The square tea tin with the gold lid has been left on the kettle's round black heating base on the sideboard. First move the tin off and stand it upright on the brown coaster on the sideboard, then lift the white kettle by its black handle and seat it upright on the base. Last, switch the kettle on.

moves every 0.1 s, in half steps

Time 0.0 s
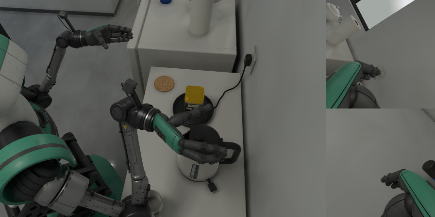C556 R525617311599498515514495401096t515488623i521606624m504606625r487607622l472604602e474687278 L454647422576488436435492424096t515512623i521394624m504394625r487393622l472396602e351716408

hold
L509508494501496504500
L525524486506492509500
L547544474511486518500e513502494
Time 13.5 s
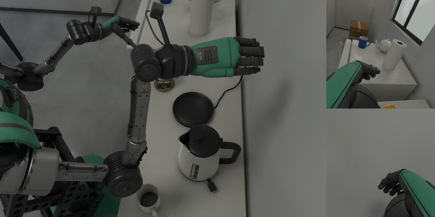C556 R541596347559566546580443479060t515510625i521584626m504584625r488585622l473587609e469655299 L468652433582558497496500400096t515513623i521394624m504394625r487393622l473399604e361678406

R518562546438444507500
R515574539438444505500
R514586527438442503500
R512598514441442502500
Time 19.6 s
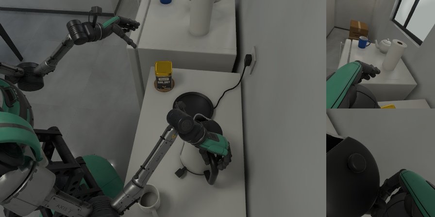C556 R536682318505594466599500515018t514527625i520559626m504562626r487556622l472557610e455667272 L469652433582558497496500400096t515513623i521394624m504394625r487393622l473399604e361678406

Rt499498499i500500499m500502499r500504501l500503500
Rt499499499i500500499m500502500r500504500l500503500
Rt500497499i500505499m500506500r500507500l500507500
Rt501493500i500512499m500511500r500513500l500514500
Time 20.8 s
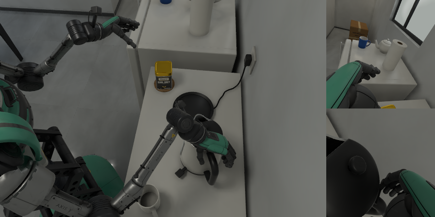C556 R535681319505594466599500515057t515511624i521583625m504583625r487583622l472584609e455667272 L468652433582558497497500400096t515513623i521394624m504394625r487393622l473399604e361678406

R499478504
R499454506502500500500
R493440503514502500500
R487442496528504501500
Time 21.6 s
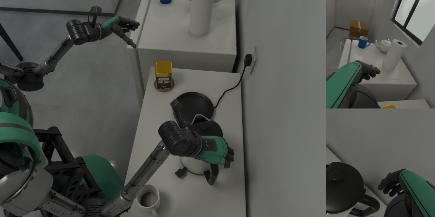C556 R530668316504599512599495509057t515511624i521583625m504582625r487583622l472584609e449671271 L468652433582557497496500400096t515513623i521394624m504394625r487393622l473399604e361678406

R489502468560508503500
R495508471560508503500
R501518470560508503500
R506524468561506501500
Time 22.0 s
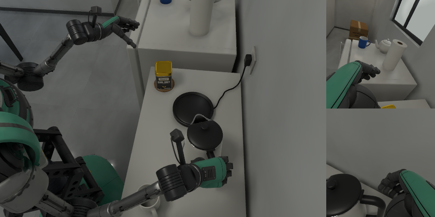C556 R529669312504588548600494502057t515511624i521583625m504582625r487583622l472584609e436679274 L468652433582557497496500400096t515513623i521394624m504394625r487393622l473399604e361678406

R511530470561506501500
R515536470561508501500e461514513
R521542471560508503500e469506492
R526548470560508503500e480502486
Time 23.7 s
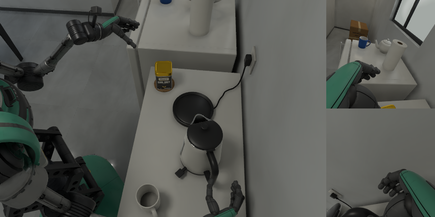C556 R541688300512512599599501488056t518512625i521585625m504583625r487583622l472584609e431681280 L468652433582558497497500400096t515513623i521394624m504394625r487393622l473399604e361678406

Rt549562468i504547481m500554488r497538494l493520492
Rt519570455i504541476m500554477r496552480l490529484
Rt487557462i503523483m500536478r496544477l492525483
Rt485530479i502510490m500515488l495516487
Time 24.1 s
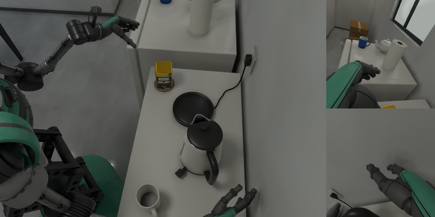C556 R541688300512512599599501488036t569592582i526638602m504648607r483636606l463613595e431681280 L468652433582558497497500400096t515513623i521394624m504394625r487393622l473399604e361678406

Rt492509493i501501499
Rt500499501i499484510m501490508r500498501l499502498
Rt503497502i497459513m501466516r502479513l501492506
Rt504495504i497449505m501446511r503454514l504472511
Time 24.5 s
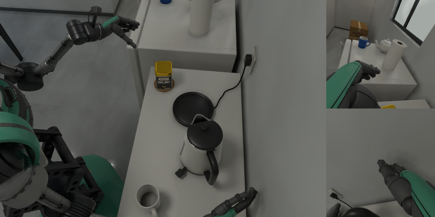C556 R541688300512512599599501488015t560600577i525622611m505638614r483637605l461618590e431681280 L468652433582558497497500400096t515513623i521394624m504394625r487393622l473399604e361678406

Ri498459495m500450500r503446503l506457505
Rt503497501i499481494m500469494r502458493l505461496
Ri500493496m500488496l503478492
Rt501499501m500494497
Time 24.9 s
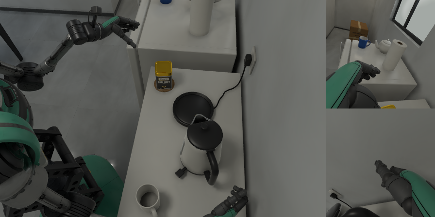C556 R541688300512512599599501488000t564596579i523582606m505587614r486580606l467571593e431681280 L468652433582558497497500400096t515513623i521394624m504394625r487393622l473399604e361678406

Rm500497497l501497498
R499500508i500499499m500498498
R495504526
R490506545
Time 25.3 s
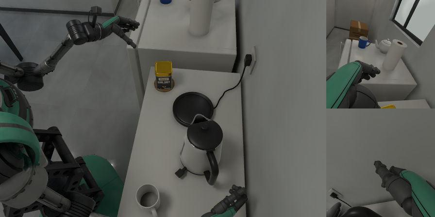C556 R541688302512512599599501488000t565595580i523580605m505584611r486579606l468568591e430682281 L468652433582558497497500400096t515513623i521394624m504394625r487393622l473399604e361678406

R488508559500502498500
R486510567e471510513
R488510567500502500500e471508493
R484510558e471504481
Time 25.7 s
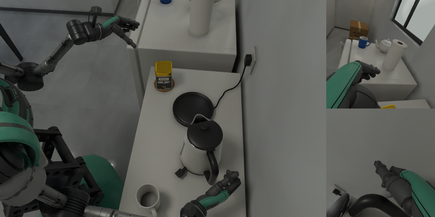C556 R539690315513512598599500487000t565595580i523580605m505584611r486579606l468568591e425684283 L468652433582558497497500400096t515513623i521394624m504394625r487393622l473399604e361678406

R478506543e471502481
R475504528e471502481
R473502516e471502483
R479500506e478502486
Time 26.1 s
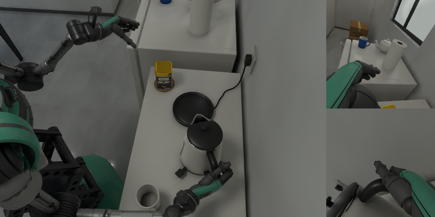C556 R534691322513512598599500486000t565595580i523580605m505584611r486579606l468568591e419684280 L468652433582558497496500400096t515513623i521394624m504394625r487393622l473399604e361678406

hold
R496500499
R498500500
hold
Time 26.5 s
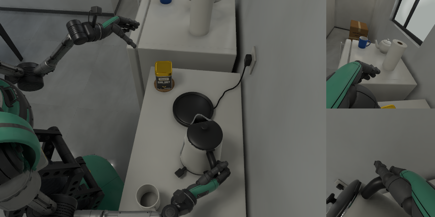C556 R533691322513512598599500487000t565595580i523580605m505584611r486579606l468569591e418684279 L468652433582558497497500400096t515513623i521394624m504394625r487393622l473399604e361678406

Ri499487493m500486492r501486492
hold
Ri499488492m500486492r501487492
Ri500490491m500488490r501489490
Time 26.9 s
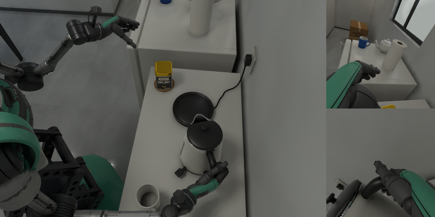C556 R532691322513512598599500487000t565595580i522569598m505572604r487566599l468568591e418684279 L468652433582557497496500400096t515513623i521394624m504394625r487393622l473399604e361678406

Ri500491491m500490490r500491490
Ri500492490m500491489r500492489
Ri500494490m500493489r500494489
Ri500500501m500493489r500494489
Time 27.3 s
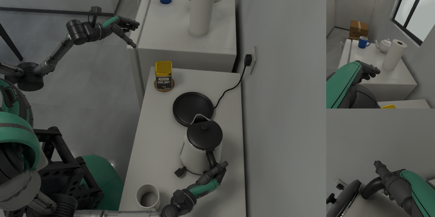C556 R533691322513512598599500487000t565595580i522557585m505558589r488554584l468568591e418684279 L468652433582558497497500400096t515513623i521394624m504394625r487393622l473399604e361678406

Rm500493488r500499500
Rm500494488r500501504
Ri500499499m500500499r500500499l501495496
Rm500500499r500499498
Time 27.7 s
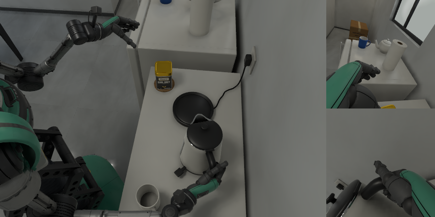C556 R533691322513512598599500487000t565595580i522558589m505550578r488553583l469567590e418684279 L468652433582557497497500400096t515513623i521394624m504394625r487393622l473399604e361678406

Ri500498497m500500498l501495496
Ri500498496m500499497r500499497l500496498
Ri500497495m500499496r500498496l500495497
Ri500497496
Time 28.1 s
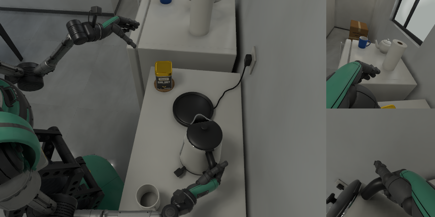C556 R532691322513512598599500487000t565595580i522555584m505550577r488551579l469562586e418684279 L468652433582558497497500400096t515513623i521394624m504394625r487393622l473399604e361678406

R500492498502504500500i500498496m500499496r500499496l501496497e495498493
R502478500504510501500i500498496m500499496r500499496e489498484
R506462503506518499500i500498496m500499496e483498481
R509446508507524495500i500498496m500500496r500499497l500498499e479498482
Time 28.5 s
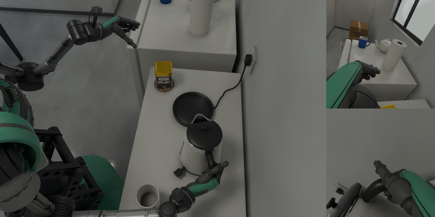C556 R533690323518510598598501482000t565595580i522553581m505548574r488549576l470558584e415684277 L469652433582558497496500400096t515513623i521394624m504394625r487393622l473399604e361678406

R508442512509530495500t497501500i500498495m500500496r500499497l500498499e480498484
R507440516513532496500t496502499m500500496r500499497e481498491
R507448519515532497500t496502499i500499493m500500496r500499497l500498499e486502501
R507450519517530495500t495502499m500500496r500499497l500498499e487506528
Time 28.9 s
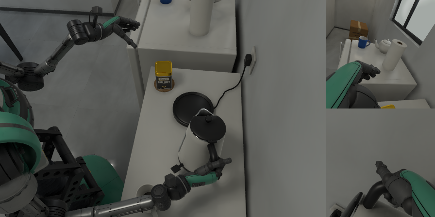C556 R537679325541503591591499459000t561597579i522548582m505545571r488547573l470558583e412684275 L469652433582558497496500400096t515513623i521394624m504394625r487393622l473399604e361678406

R505460517515524497500t495502499i500500493m500500496r500499497e487510552
R504468511513518498500t495502499i501500493m500500496r500500497l500498499e487508563
R501480506510510500500i501500493m500500496r500500497e489504553
Rt497501499i501500493m500500496r500500497l500498498e494502532
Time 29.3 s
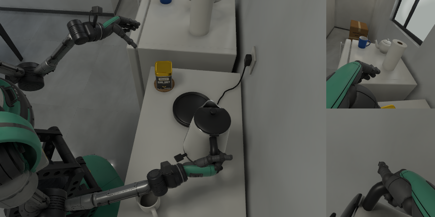C556 R538674328552497585585498448000t556599578i522546580m505543568r488546571l470557582e409685284 L469652433582558497497500400096t515513623i521394624m504394625r487393622l473399604e361678406

R496490499508500503500i500500493m500500496r500500497
R496492499508500503500i500500493m500501496r500500497
R498490500509500504500i500500493m500501496r500500497l500498498
Ri501500493m500501496r500500497
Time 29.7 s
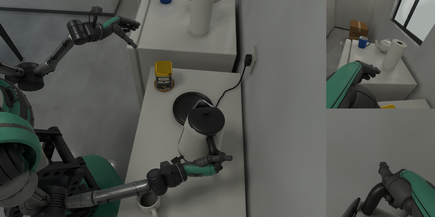C556 R538674328552496585585499447000t554600578i521543577m505541565r488544568l470556581e409685285 L469652433582558497497500400096t515513623i521394624m504394625r487393622l473399604e361678406

Ri501501493m500501496r500500497
R497494508508500503500i501501493m500501496r500500497l501499498
R498494520509500504500i501501493m500501496r500500497
R503492541512498502500i501501493m501501496r500500497
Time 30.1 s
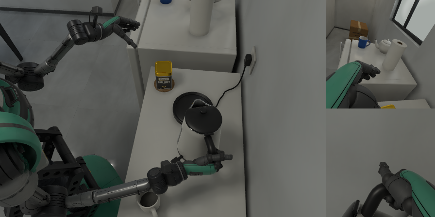C556 R539674329553494585585500447000t554600577i521540574m505539562r488542566l470556578e410685286 L469652433582558497496500400096t515513623i521394624m504394625r487393622l473399604e361678406

R509492565514498500500i501501493m501501496r500500497l500499498
R512494581514498500500i501501493m500501496r500500497
R514494592512498500500i501502493m500501496r500500497
R518492595t501500500i501502493m500501496r500500497l500499498
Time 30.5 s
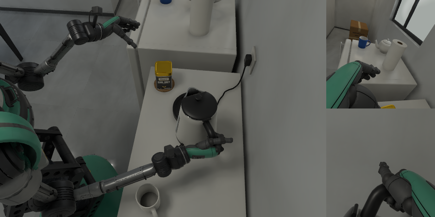C556 R541673345551488585586500449000t554600577i521537572m505538560r488540564l470555577e416685290 L469652433582558497497500400096t515513623i521394624m504394625r487393622l473399604e361678406

R518490595508500503500t504499501i501502493m500501496r500500497
R518490595509500506500t507498502i501502493m500502496r500501497
R520490595509498508500t508497502i501502493m500502496r500501496l500499498
R518488591510498510500t506497501i501502493
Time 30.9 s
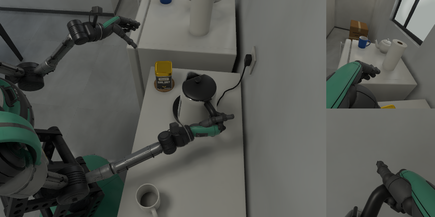C556 R545673362550486585586500449000t560598579i521536570m505537558r488539562l470555575e424683302 L469652433582558497497500400096t515513623i521394624m504394625r487393622l473399604e361678406

R518486582510500510500i501502493r500501497e532480559
R514492570i502503493r500501497l500499498e539482531
R517504554505500507500i502503492r500501497e542484518
R512520537501500506500r500501497e529486519
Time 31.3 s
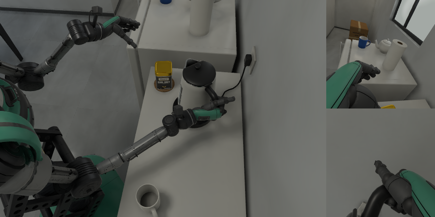C556 R548672379549485586587503451000t564596579i521534568m505536556r488538560l470554572e433680304 L469652433582558497497500400096t515513623i521394624m504394625r487393622l473399604e361678406

R506524513499500504500r500501496l500499498e512492510
R502514502499500504500e503496509
Re496500513
Rl500499498e489502518
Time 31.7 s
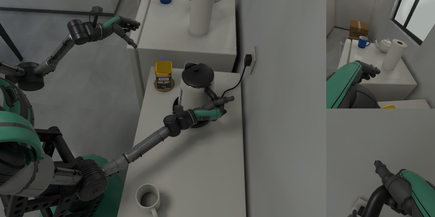C556 R549676381549486586587499450000t565596579i521533567m505536556r488537559l470554571e437679302 L469653433582558497496500400096t515513623i521394624m504394625r487393622l473399604e361678406

Rr500501496e486502522
Re486500522
R502496500504500511500e486500522
Re488502522
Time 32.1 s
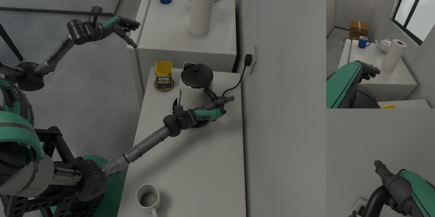C556 R549676381549487586587499451000t565596579i521533566m505536556r488537558l470553570e437679302 L469652433582558497497500400096t515513623i521394624m504394625r487393622l473399604e361678406

Re488502522
Re488502524
hold
hold
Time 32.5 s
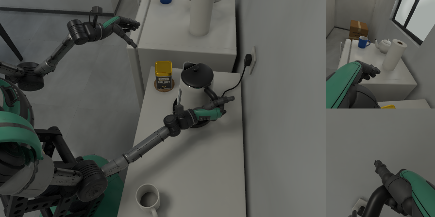C556 R549676381549487586587500451000t565596579i521533566m505536556r488537558l470553570e437679302 L469652433582558497497500400096t515513623i521394624m504394625r487393622l473399604e361678406

R502512498505500515500
R504526499505500519500
R502534498
R504530501504500513500
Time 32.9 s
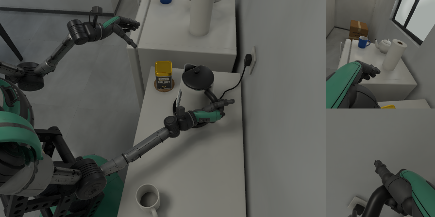C556 R549681381549489586587504451000t565596579i521533566m505536556r488537558l470553570e437679302 L469652433582558497497500400096t515513623i521394624m504394625r487393622l473399604e361678406

R504526499
R502520500
R502512500
hold
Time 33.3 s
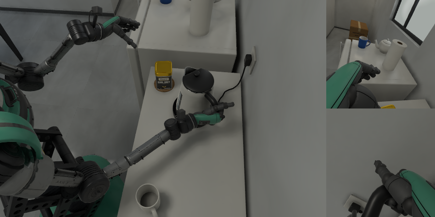C556 R550684381549489586587504451000t565596579i521533566m505536556r488537558l470553570e439678301 L469652433582558497496500400096t515513623i521394624m504394625r487393622l473399604e361678406

hold
Ri501504494
R500512500500500498500i501502495m500502496r500501497
Ri501506507m500502512r500502510l500500503
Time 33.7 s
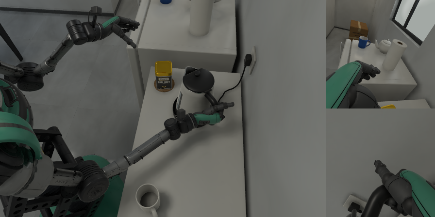C556 R550684381549490587587503451000t565596579i521533566m505536555r488537558l470553570e440678301 L468652433582557497496500400096t515513623i521394624m504394625r487393622l473399604e361678406

Ri501521528m500513537r500515534l499506513
Ri502540537m500542553r499534544l498513519
R504508501i502545529m500547542r499536534l499514516
R502504502i501527512m500534519l500511507
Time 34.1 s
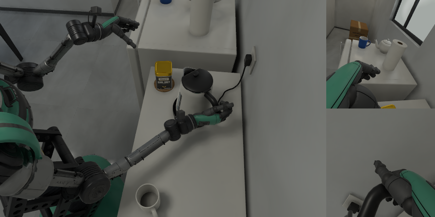C556 R550685380549490586587503451000t566595579i523568603m505568607r488564602l468564589e440678300 L468652433582558497497500400096t515513623i521394624m504394625r487393622l473399604e361678406

Rt498501501i501512502m500514504r499512504l500505502
Ri500503500m500505501r499507501
R498502498m500503500
R495504483
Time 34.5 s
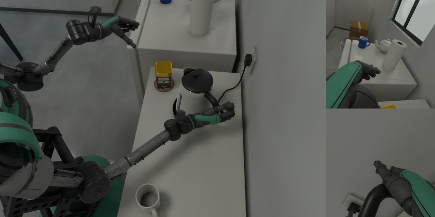C556 R550685380549489586587504451000t565596580i523580605m505583611r487578605l468569591e440678300 L468652433582557497497500400096t515513623i521394624m504394625r487393622l473399604e361678406

R492504464498500502500
R494498452493498503500e473514469
R495492450489496502500e472514473
R497492451487494504500t501500500e471512479
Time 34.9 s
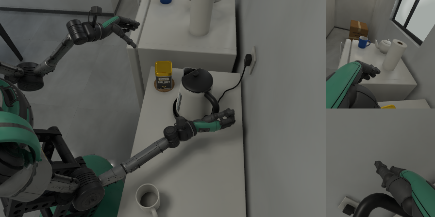C556 R549686373549493587587504452000t564596580i523581605m505584611r487578605l468569591e435681295 L468652433582558497496500400096t515513623i521394624m504394625r487393622l473399604e361678406

R500488453487494502500e497504451
R504486456486494501500e535484407
R504492456481492505500t501499500e555468386
R504496456480490509500e561450387
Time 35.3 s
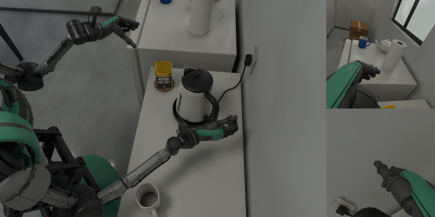C556 R549684364545503589589501455000t565596580i523581605m505584611r487579605l468569591e439678279 L468652433582557497496500400096t515513623i521394624m504394625r487393622l473399604e361678406

R506494454476488510500t500500499e575424383
R509490451470486511500
R513490451468484511500
R514488458470484511500e574374428
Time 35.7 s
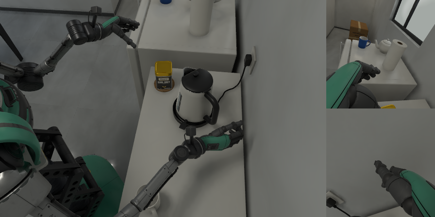C556 R550683354535526590593499464000t565596579i523581605m505584611r487579605l468569591e454660257 L468652433582557497496500400096t515513623i521394624m504394625r487393622l473399604e361678406

R511490472476486508500e567380455
R508492475483492507500e554392473
R505496483485492505500e543404487
R506496477485494505500e536410494
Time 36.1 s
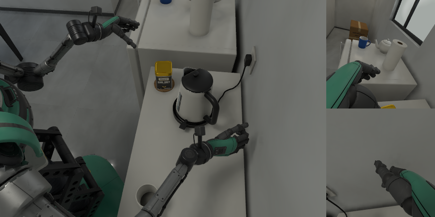C556 R551682349526539588596500472000t565596579i523581605m505584611r487579605l468569591e466638251 L468652433582558497497500400096t515513623i521394624m504394625r487393622l473399604e361678406

R506498477487494506500e529420499
R506500477489496504500e520434502
R505500485e510464502
R501500494496498501500e504484501
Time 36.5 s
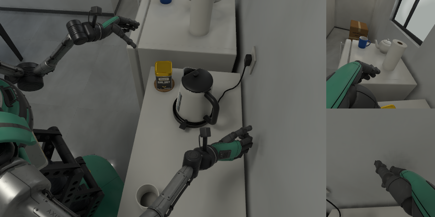C556 R553681345523546586597500474000t565596579i523581605m505584611r487579605l468569591e470625251 L468652433582557497496500400096t515513623i521394624m504394625r487393622l473399604e361678406

hold
hold
R500498500
R500498500t499501500i500506504m500504502r500500501
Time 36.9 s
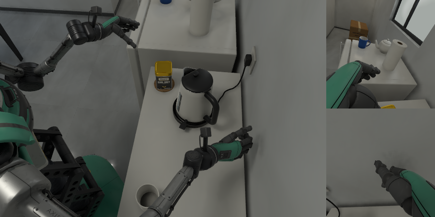C556 R552682345522547586597500475000t565596579i523581605m505584611r487579605l468569591e470624251 L468652433582557497497500400096t515513623i521394624m504394625r487393622l473399604e361678406

Rt497504498i501528509m500521508r500509506l500503502
Rt495505497i503549501m500542508r498532509l498517508
Rt493506496i503551489m499557493r497549502l495534507
Rt493505497i502533484m499546484r497550490l493545494
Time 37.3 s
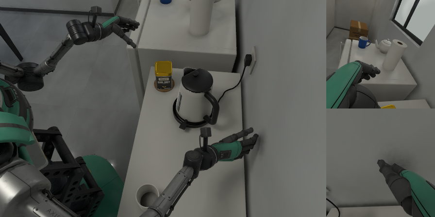C556 R552682345522547586597500475019t559602576i526635605m505636615r484620613l465595600e470624251 L468652433582557497497500400096t515513623i521394624m504394625r487393622l473399604e361678406

Ri501514489r498531486l494535487
Ri500503497m500508493l498514492
Rt501497503i497493508m500499500l499503497
R507498495t500485509i492462526m499461513r500483511l500494505
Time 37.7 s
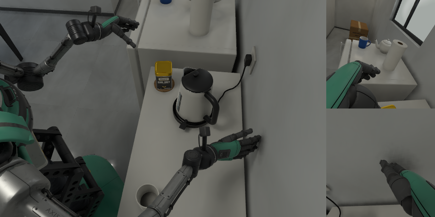C556 R552682345522547586597500475021t556602577i525638603m504639614r483640602l461619589e470624251 L468652433582557497497500400096t515513623i521394624m504394625r487393622l473399604e361678406

Rt493472513i491432529m500417496r504431515l505459515
Rt481460508i494418515m502413466r507404483l514427496
Rt469455496i498445502m503444453r506425455l515431469
R500498502t476467495i500475497m502482468r504467454l505461461
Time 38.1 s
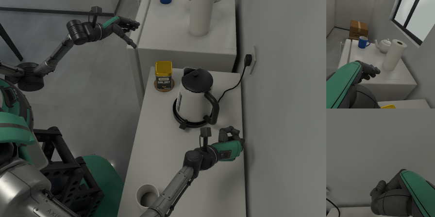C556 R552681345522547586597500475000t532557585i517550625m506545584r490542581l472541578e470624251 L468652433582558497496500400096t515513623i521394624m504394625r487393622l473399604e361678406

R500500500t486483495i500496499l504490473
Rt492494498i500499500m500499494r500499493l504500490 L500500500
R498502500t497499499r500500495l502500495
R486508508495498493500t498498499
